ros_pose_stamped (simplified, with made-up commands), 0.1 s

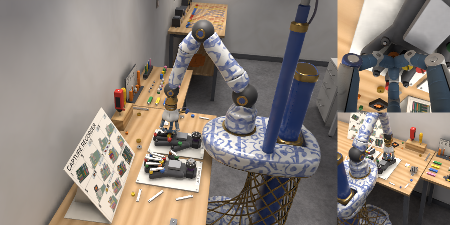R 399 -51 59, 0 0 -100, 1 100 0, 0, tips 0 -7 131, 7 4 131, -7 4 132. Base. Camera 192 1243 1013, 14 -83 -54, -98 -18 3
pose: {position: {x: 0.3985, y: -0.0511, z: 0.0591}, orientation: {x: 0.005, y: 1.000, z: 0.001, w: 0.000}}
gripper: {position: 0.0000}
thumb: {thumb_x: 0.0000, thumb_y: -0.0066, thumb_z: 0.1310}
index: {index_x: 0.0065, index_y: 0.0035, index_z: 0.1315}
middle: {middle_x: -0.0069, middle_y: 0.0042, middle_z: 0.1318}
base: {forward: 0.0000, left: 0.0000, turn_left: 0.000}

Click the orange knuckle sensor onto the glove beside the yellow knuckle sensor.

pose: {position: {x: 0.3986, y: -0.0511, z: 0.0480}, orientation: {x: 0.006, y: 1.000, z: 0.001, w: -0.001}}
gripper: {position: 0.0032}
thumb: {thumb_x: 0.0000, thumb_y: 0.0052, thumb_z: 0.1219}
index: {index_x: -0.0102, index_y: -0.0061, index_z: 0.1157}
middle: {middle_x: 0.0101, middle_y: -0.0055, middle_z: 0.1158}
